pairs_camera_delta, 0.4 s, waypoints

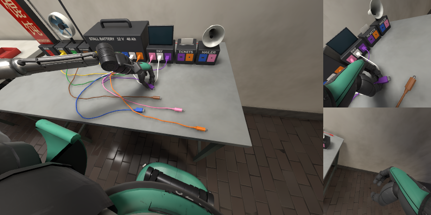R 470 -63 29, 7 53 84, 59 -70 39, 24, tips 15 27 124, 24 66 125, 6 66 125, -10 40 66, -21 39 59. L -60 -115 521, 18 56 81, -57 73 -38, 9, tips 14 -32 125, 26 -57 126, 8 -55 125, -9 -40 61, -21 -40 56. Base. Head 21 46. Camera 386, -8 -54 -84

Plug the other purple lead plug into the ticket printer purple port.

R: position x=+0 y=-1 z=+1 rotation rx=-0.1 ry=+0.0 rz=+0.0 grip=+1 thumb thumb_x=+0 thumb_y=+0 thumb_z=+0 index index_x=+0 index_y=+0 index_z=+0 middle middle_x=+0 middle_y=+1 middle_z=+0 ring ring_x=+0 ring_y=+0 ring_z=+0 little little_x=+0 little_y=+0 little_z=+0 | L: position x=-5 y=-1 z=-1 rotation rx=-1.0 ry=-3.5 rz=-5.4 grip=-9 thumb thumb_x=+4 thumb_y=-28 thumb_z=-11 index index_x=-4 index_y=+15 index_z=-6 middle middle_x=-2 middle_y=+12 middle_z=-6 ring ring_x=+0 ring_y=-1 ring_z=-5 little little_x=+0 little_y=+0 little_z=-3 | base forward=+0 left=+0 turn_left=+0.0 | head pan=-0.1 tilt=+0.0
